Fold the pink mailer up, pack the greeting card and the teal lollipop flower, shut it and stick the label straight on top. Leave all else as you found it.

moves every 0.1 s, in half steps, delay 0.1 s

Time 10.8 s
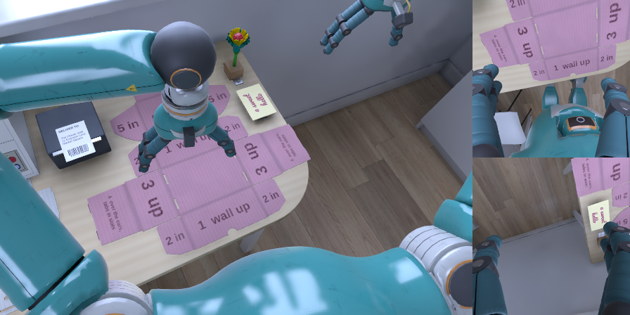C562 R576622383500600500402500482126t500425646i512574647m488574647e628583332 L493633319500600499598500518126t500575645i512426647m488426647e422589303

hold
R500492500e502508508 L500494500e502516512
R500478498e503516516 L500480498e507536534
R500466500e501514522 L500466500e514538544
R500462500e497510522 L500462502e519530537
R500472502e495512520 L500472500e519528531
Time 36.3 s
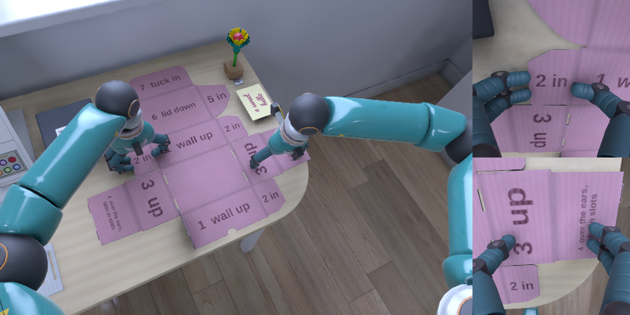C562 R542682348494599516590498544094t500444645i512555647m488555647e620623328 L464687342505600502589495545046t500531629i512469631m488469631e439625271

Rt500495500 L512472510
L520470511m500505498
L525472515i500504498
L531476517m500506498
L537480519m500506498
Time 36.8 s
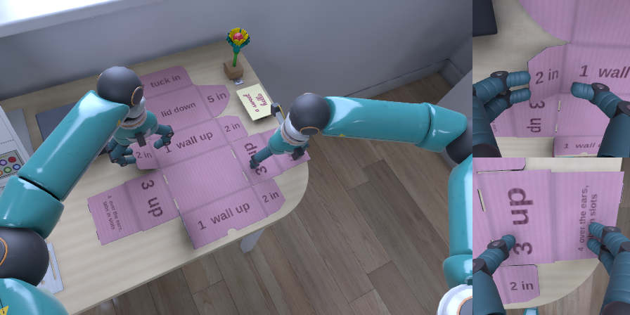C562 R542682348494599516590499544094t500444645i512555647m488555646e620623328 L467679344504600502589495545046t500531629i512469631m488468631e441621272

Rm500499501 L539490521
L535496519
Rm500499502 L518494511i500500501m500503501
Rt500496501 L502488504m500501501
Rm500499502 L494486502i500498501m500498501
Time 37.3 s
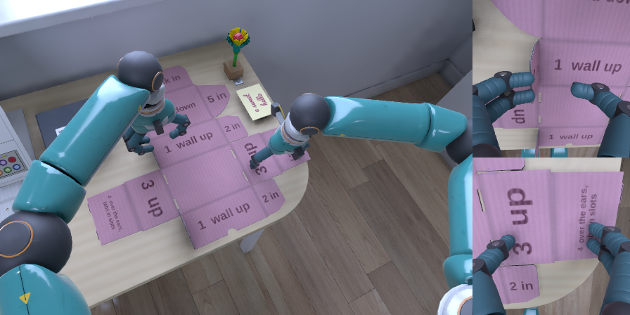C562 R542682348494599516590499544095t500444645i512555647m488555646e620623328 L475674347505600502589495544041t500531629i512473629m488474629e447618276

L496494502i500498501m500496501
Rt500496500 Li500498501
hold
hold
hold
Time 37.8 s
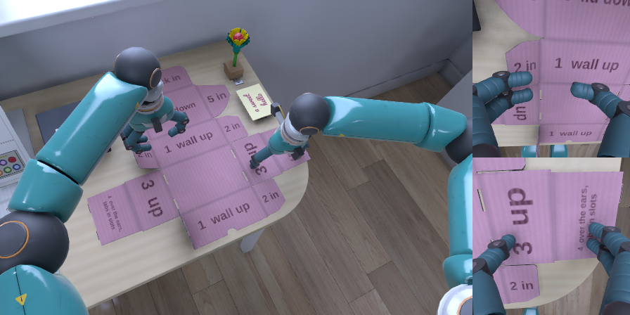C562 R542682348494599516590498544094t500444646i512555647m488555647e620623328 L475672347505600503589495545043t500531629i512471631m488471630e447617276

L478510495506502488500
L459516486511502476500
Rm500499501 L451526482515502469500
L459534486515502467500
L476534493515500467500
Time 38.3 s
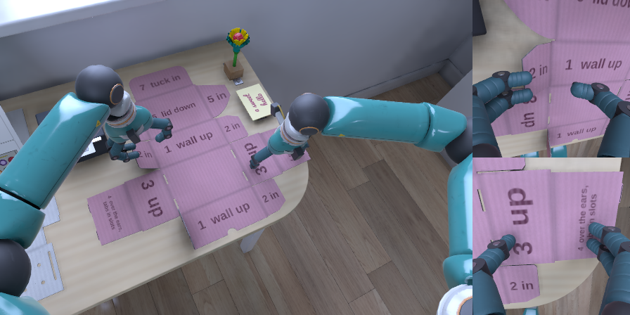C562 R542682348494599516590498544094t500444646i512555647m488555647e620623328 L467675344522597511587475542044t500531629i512471631m488471630e435622268

L494526502513500471500
L512518510507500484500
Rm500499500 L527510515500500498500
L535498519492500512500
L535490521489500522500
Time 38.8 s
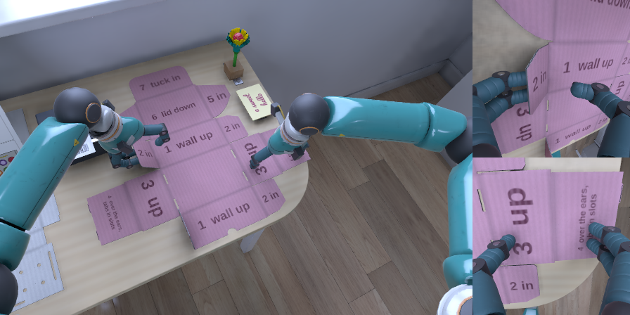C562 R542682348494599516590498544094t500444646i512555647m488555647e620623328 L470680345536592517583460540044t500531629i512470631m488470630e429629262

L541490522487500527500
L545498524485500529500
L547508526485500529500
L545520526487498529500
L539530523487498527500
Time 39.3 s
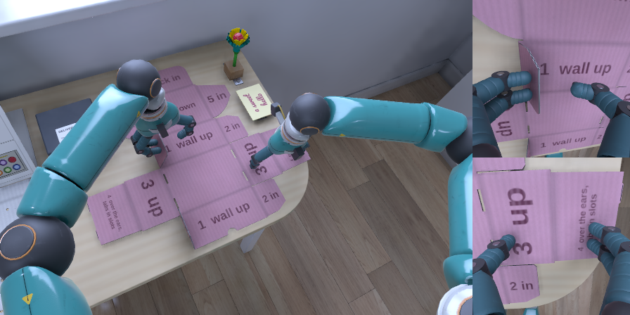C562 R542682348494599516590499544094t500444646i512555647m488555646e620623328 L481679350512599505589487543044t500531629i512470631m488470630e447622276

L531536519489500522500
L523536513493500516500
Rt500497500m500499502 L512532510496500510500
L504520506
hold
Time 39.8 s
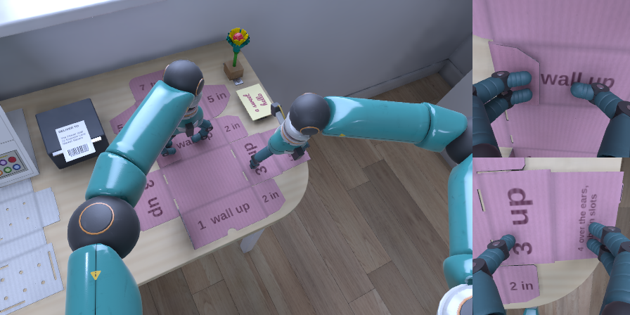C562 R542682348494599516590499544094t500444645i512555647m488555646e620623328 L487686353496600498590505544044t500531629i512470630m488470630e467623284

L500508504498500500500
Rm500498501 Lm500500501
hold
hold
L494488500504502494500t500494500i500505500m500505500
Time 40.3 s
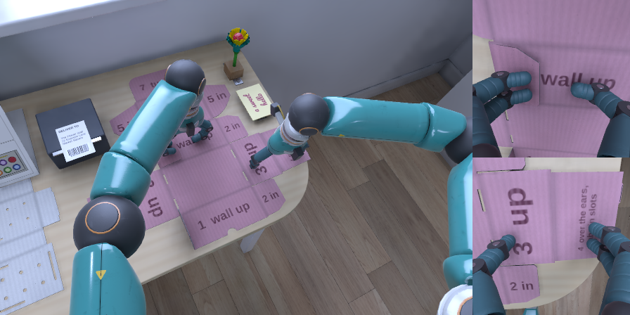C562 R542682348494599516590498544094t500444645i512555647m488555647e620623328 L487686353495600497590506544044t500531629i512470630m488470630e469623284

L484468495506502488500
L462458487505500486500i500505500m500505500
L451466478506500488500t500497500i500505500m500505500
L449492468502500496500t500498500i500505500m500505500
L453516464496500506500t500498500i500505500m500505500
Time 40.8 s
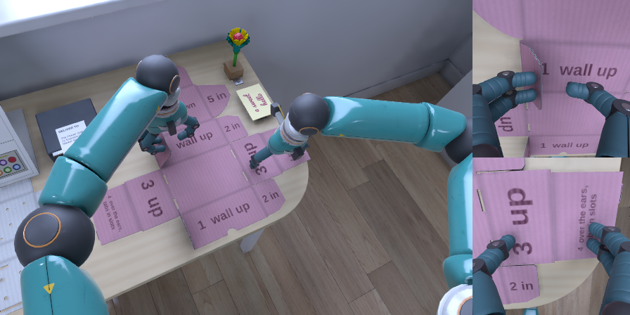C562 R542682348494599516590498544094t500444645i512555647m488555647e620623328 L479678349503600502590496543032t500525629i512476630m488476630e454620279

L471518477t500497500i500505500m500505500
R502530500 L486512493t500497500i500505500m500505500
R500506500 L494506500t500497500i500505500m500505500
R498478500 L494506502498500500500t500496500i500505500m500505500
R496456500m500499500 L496504500t500496500i500505500m500505500
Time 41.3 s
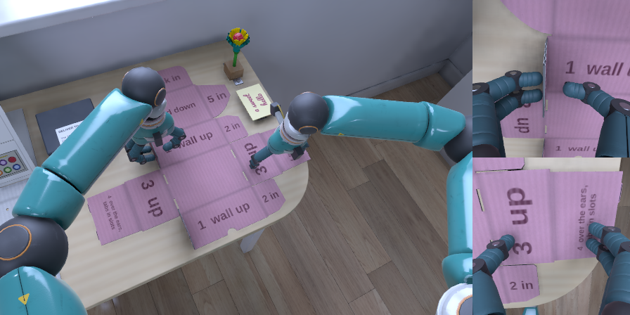C562 R542682348496599515590497544096t500442645i512555647m488554647e619623328 L473682345500600500590500544022t500522629i512483630m488483630e445621275

R498448500t500502500m500501499 L496502496t500496500i500505500m500505500
R502468500 L496504496t500496500i500505500m500505500
L494506498t500496500i500505500m500505500
L494506498t500496500i500505500m500505500
Rt500501500 L494504496t500495500i500505500m500505500
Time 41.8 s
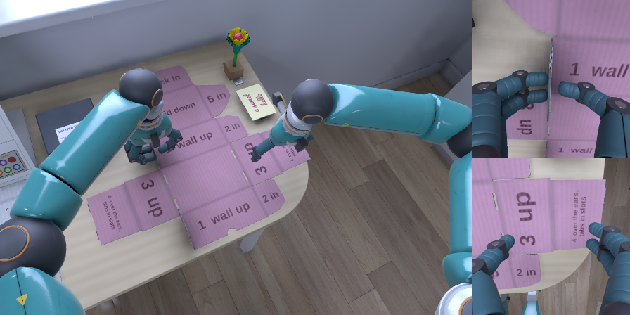C562 R542673348496599516590497544095t500443645i512555647m488555647e619619328 L472682344500600500590500544009t500516630i512490630m488490630e445621275

L488502492500504500500t500495500i500505500m500505500
L480502489500508500500t500495500i500504500m500504500
L477502487500510500500t500495499
L478502489500510500500t500499498i500501499m500501499
L486502493t500497497i500503497m500502498
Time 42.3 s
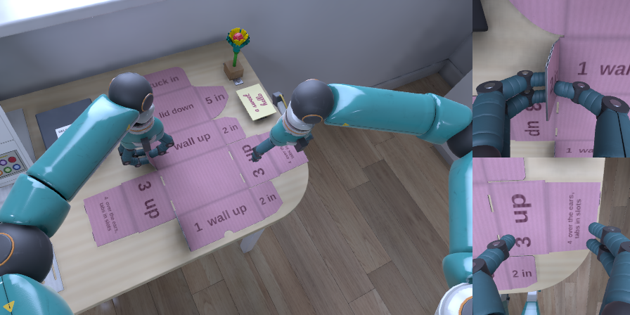C562 R542673348496599516590497544094t500444645i512555647m488555647e619619328 L467683342500600500592500538000t500511630i512494631m488495631e441622272

Lt500495496i500505497m500504497
Li500505497
L500500500t500494497m500504498
Lm500504498
hold
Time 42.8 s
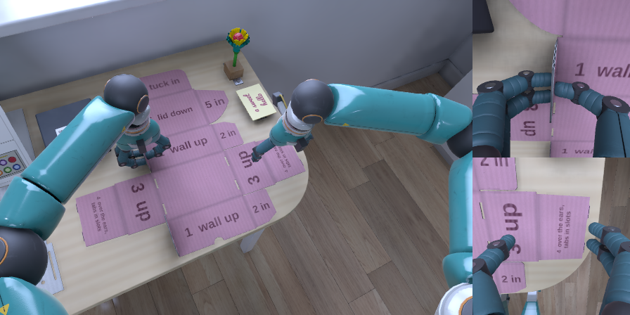C562 R542673348496599516590496544094t500444645i512555647m488555647e619619328 L466683341500600500593500537000t500510629i512495630m488495630e439622271

L500500498
L502498498
L500498498
hold
hold
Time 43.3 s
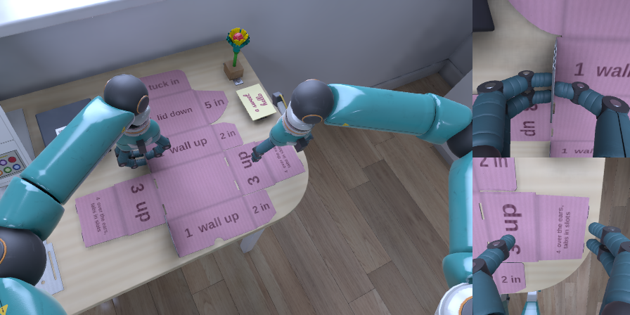C562 R542673348496599516590496544094t500444645i512555647m488555647e619619328 L466683340500600500593500537000t500510629i512495630m488496630e439621271

hold
R488510450492502500500t500508500i500493500m500492500 Lt500497498i500502499m500502499
R476518403484506503500t500512499i500489500m500488499 L500498500t500501500i500501500m500501500
R474522393480506503500i500489499m500488497 Lt500502500i500498500m500498500
R476524405482506501500t500507498i500489493m500488491 L500496500t500503500i500497500m500497500
R481526425486504501500t500504497i500488487m500486485 Lt500503500i500496500m500496500
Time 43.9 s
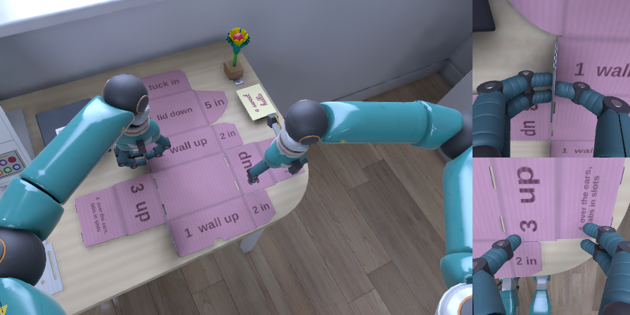C562 R538676332495600507591502541075t500453645i512546647m488545646e616622329 L466682340500600500593500537000t500512629i512495630m488495630e439621271

R488528444490504500500t500504495i500488485m500489487 L500494500t500507500i500490500m500490500
R493532468492502502500t500506492i500494491m500497493 L502482500t500515501i500482500m500482500
R495532486t500511488i500497495m500498497e498514498 L502468496t500520503i500476503m500475503
R500520496t500510494i500501501m500501500e500502500 L501460474504500504500t500520510i500472514m500472514
R500506500500500500500t500504502i500498500m500497499 L502460446508500506500t500526515i500476515m500476515
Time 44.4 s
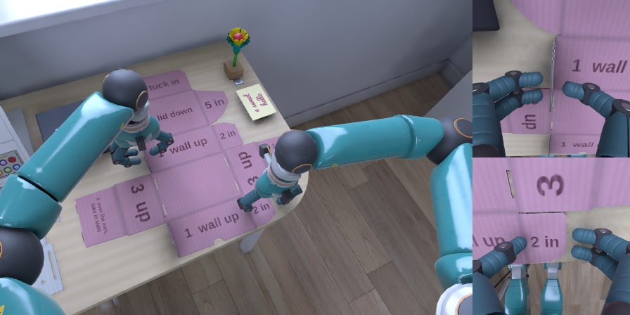C562 R535684318495600498592506538052t500463636i512532632m488532631e613628330 L466678340500600500593500537029t500525630i512479631m488479630e439619271

R500500500t500497502i500498499m500499500 L497470424510498508500t500523512i500478512m500478512
Rt500499496i500498498 L491484414512498510500t500517507i500486505
Rt500500494 L483504409510498508500i500490502m500490502
Rt500501497i500499500m500499500 L477516407508500506500
Rt500501500i500497499m500497499 L475522423504500504500t500501500
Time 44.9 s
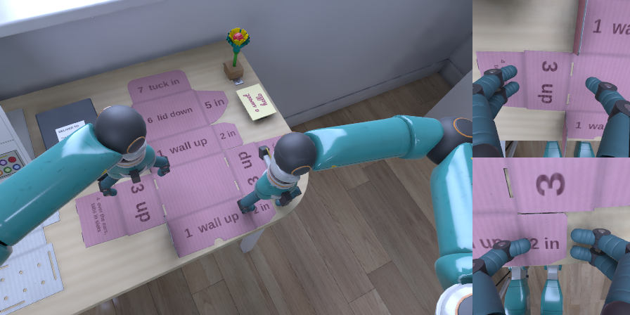C562 R535685318495600498592506538046t500467631i512530631m488530631e613627330 L465672321492599510592503538089t500555646i512448646m488449646e423615256

Rt500501500i500501500m500500499 L480526443502500502500
Rt500501499i500499499m500499499 L487528466
Ri500501500m500501500 L491530484
Rt500501499i500501500 L498530494
L500526498
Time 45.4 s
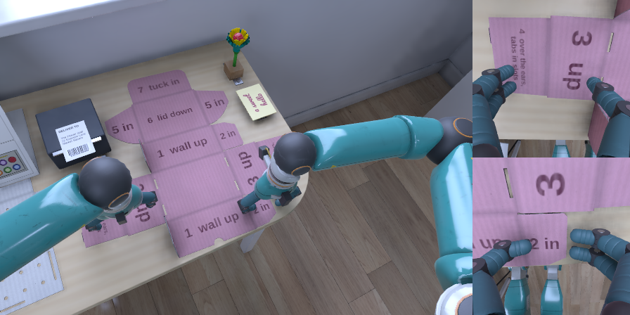C562 R535685318495600498592506538044t500468630i512529630m488529630e613627330 L460679307491599513592504538093t500556646i512446647m488446647e415617245

L500516500
hold
hold
hold
L500502500
L500508500
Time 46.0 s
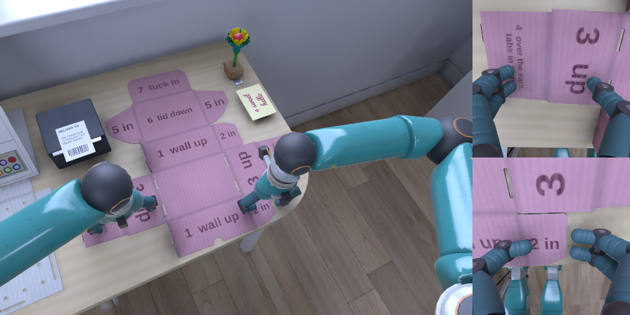C562 R535685318495600498592506538044t500469630i512530630m488529630e613627330 L460683307491599513592504538093t500556646i512446647m488446647e415619245

L500514500
L500516500
L500522500t500501500
L500526500
L498528500t500502500
Lt500503500
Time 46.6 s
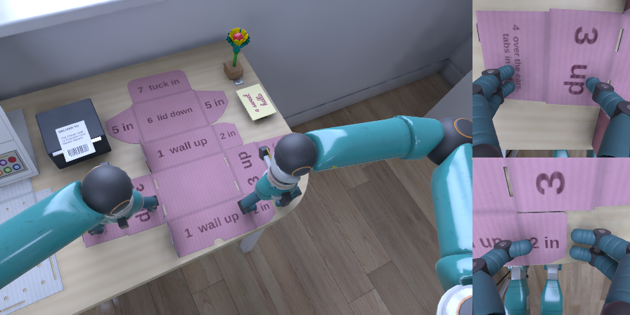C562 R535685318495600498592506538044t500469630i512530630m488529630e613627330 L460683307492599514593502538092t500554645i512446647m488444646e415620244

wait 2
R498502502 L498530498t500504501m500502502
R498506502 L498532500
R498510502
R498512502 Lt500505501
R498510502 Lt500506500m500503502
R498502502
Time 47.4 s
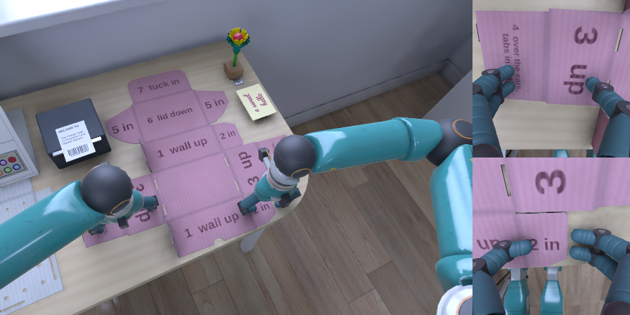C562 R535687318495600498592506538044t500469630i512530630m488529630e612628330 L460683307492599514593502538092t500554646i512446647m488444646e415620245

Ri500500501m500501501
Lt500507500
Rm500501501
Ri500500501 Lm500503501
Rm500501501 L498534500t500507500
hold
Lt500508500
hold
R496504502 Lt500508499
R494504502
R492504500m500501501
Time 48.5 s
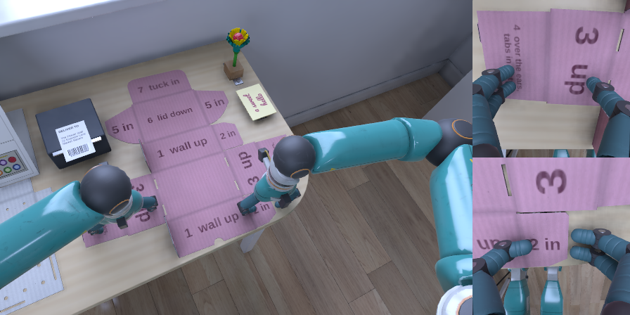C562 R535686318495600498592505538044t500469630i512530631m488530631e612628330 L460683307492599514593502538093t500555646i512446647m488445646e415620244

R490504498
R488504498
R488506500
R498502504 Lm500503502
R500504504i500497500m500498500
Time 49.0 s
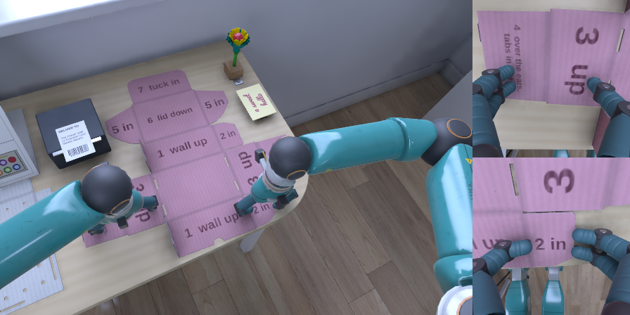C562 R533686317495600498592505538046t500469630i512532631m488532631e610629330 L460683307491599514592503538093t500556645i512446647m488445646e415620245

Lt500508500
R498504502
hold
Rm500499500
hold
R496506502i500499499 Lm500502501
Rm500499500
R496502500
R496498500i500498500m500498500 Lt500507499
R494490500
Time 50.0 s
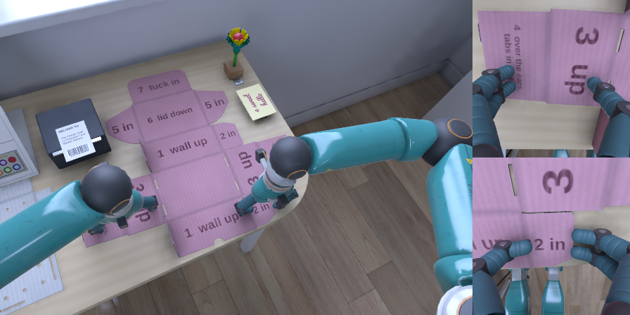C562 R534686317495600498592505538045t500469630i512531630m488531631e611629330 L460683307491599514592503538094t500556646i512446647m488445647e415620245

R494482502
R490476500
R486472499i500497499
R480470495m500497499
R474470493
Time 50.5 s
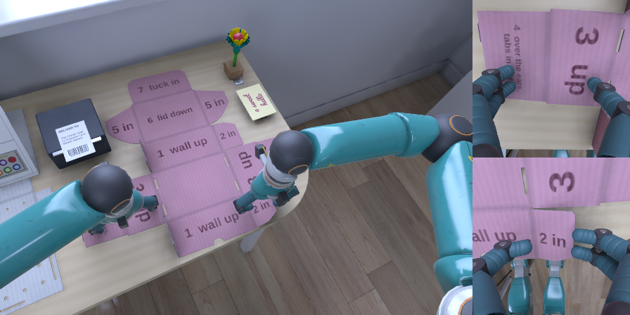C562 R532680316495600498592505538046t500469629i512532631m488532631e609626331 L460683307491599514592503538094t500556645i512446647m488445647e415620245

R468474491i500496499
R464480489i500495499m500495499
R460488487498500500500m500495499
R460494487
R474494493i500496500
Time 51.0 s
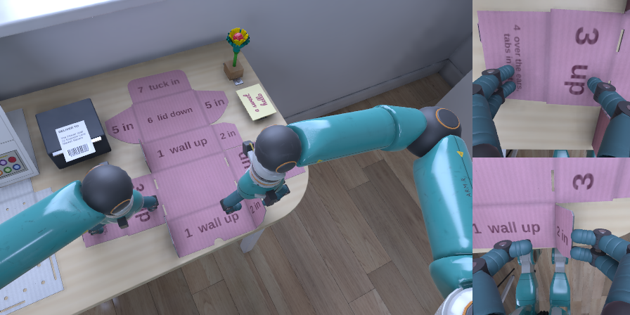C562 R524673313496600498592505538043t500469630i512529629m488529629e600624332 L460683307491599514592503538094t500556645i512446647m488445647e415620245

R494488502i500498501
R504488506i500501501m500501501
R502494504i500503501m500502501 Lt500506500
Rm500503501
hold
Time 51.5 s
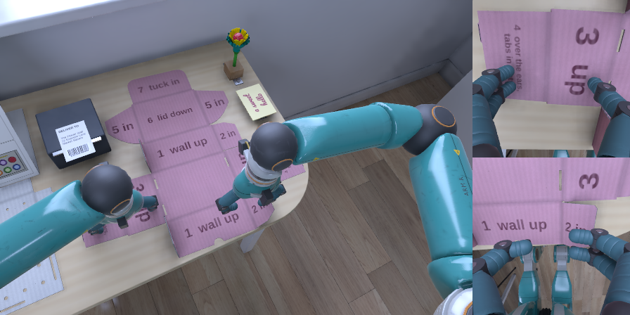C562 R523670312495600498592505538042t500469630i512529630m488529630e598623332 L460683307491599514592503538094t500557645i512446647m488445646e415620245

hold
Ri500501500 Lt500506500
R498502504
R496504506
Lt500506500
hold
R498502504
hold
R504504506500500502500
